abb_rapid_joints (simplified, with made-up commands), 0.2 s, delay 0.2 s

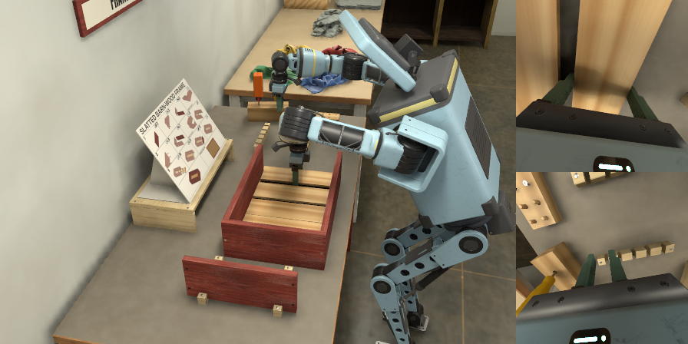R joints 119 26 -82 51 84 -95 -165, 676 -274 129, 0 -1 -100, -16 99 -1, 24. L joints 135 14 -125 100 -79 57 88, 478 55 18, 0 -1 -100, 17 -99 1, 91. Torso joints 366. Base. Camera -59 1610 1117, 35 -76 -55, -92 -39 -3
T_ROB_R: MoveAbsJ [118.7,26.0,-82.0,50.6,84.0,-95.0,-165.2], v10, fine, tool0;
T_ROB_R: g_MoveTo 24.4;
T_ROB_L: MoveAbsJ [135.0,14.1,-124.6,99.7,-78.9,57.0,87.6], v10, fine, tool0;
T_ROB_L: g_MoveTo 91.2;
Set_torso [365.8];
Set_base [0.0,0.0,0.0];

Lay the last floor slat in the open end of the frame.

T_ROB_R: MoveAbsJ [119.1,26.1,-83.7,50.5,85.4,-94.2,-165.2], v40, fine, tool0;
T_ROB_L: MoveAbsJ [135.3,17.1,-125.5,102.4,-80.2,56.8,87.3], v60, fine, tool0;
T_ROB_L: g_MoveTo 77.0;
Set_torso [367.9];
Set_base [0.0,-0.1,0.0];
